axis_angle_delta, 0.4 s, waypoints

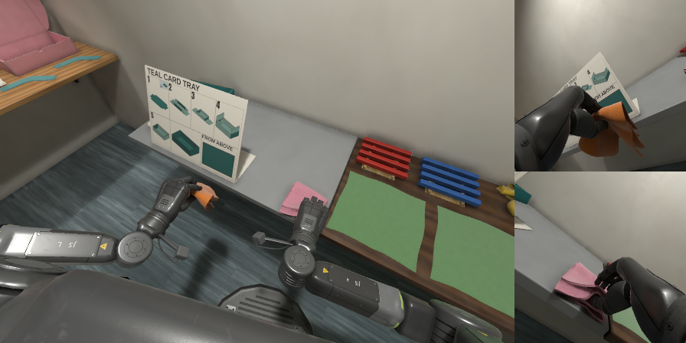R 391 -53 843, 57 -10 -82, 81 -14 58, 19, tips 14 28 125, 21 62 125, 4 63 125, -12 63 121, -28 65 109. L 346 278 903, 70 -8 -71, -70 7 -71, 4, tips 14 -35 125, 21 -54 127, 3 -54 127, -13 -48 122, -28 -49 110. Base. Head 14 52. Camera 67 20 1432, 59 15 -79, 24 -97 0

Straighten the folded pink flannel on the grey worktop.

right position: -0.3 0.1 0.3; rotation: 0.19 0.98 0.00 3.0; gripper: 2.7; thumb: 0.1 -0.4 0.0; index: 0.0 0.7 0.0; middle: 0.0 0.7 0.0; ring: 0.0 0.6 0.0; little: 0.0 0.6 0.0
left position: 0.0 0.0 0.0; rotation: -0.24 0.88 0.42 0.1; gripper: 0.0; thumb: 0.5 -3.8 -1.9; index: -0.2 2.3 -1.1; middle: 0.2 1.3 -0.7; ring: 0.0 0.1 0.0; little: 0.0 0.0 0.0
base: 0.0 0.0 0.0
